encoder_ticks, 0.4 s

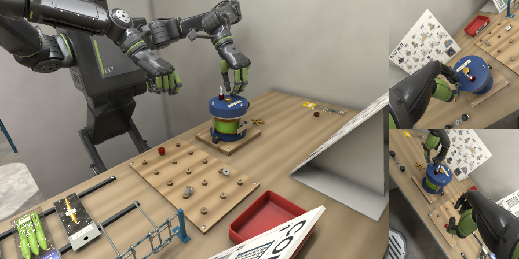R joints 125 27 -109 127 -105 60 -97, 384 -7 174, -1 0 -100, 91 42 0, 13, tips 18 27 106, 18 67 108, 6 43 74, -10 40 66, -22 39 60. L joints 112 59 -105 123 69 -69 64, 464 204 154, 0 0 -100, -99 11 0, 18, tips 16 -30 124, 24 -65 126, 5 -62 125, -10 -43 57, -21 -40 53. Torso joints 359. Base. Camera 920 -343 408, -67 55 -49, 66 75 -7
3467,2355,810,3498,859,2736,945,13,18,27,106,18,67,108,6,43,74,-10,40,66,-22,39,60,3320,2716,857,3450,2832,1267,2771,18,16,-30,124,24,-65,126,5,-62,125,-10,-43,57,-21,-40,53,359,0,0,2048

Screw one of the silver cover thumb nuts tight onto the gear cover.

3468,2354,810,3500,859,2737,947,14,18,26,106,17,68,108,6,44,74,-10,40,66,-21,39,59,3307,2630,861,3460,2777,1088,3086,20,15,-29,124,23,-65,125,6,-64,125,-10,-40,65,-21,-39,58,358,0,0,2048
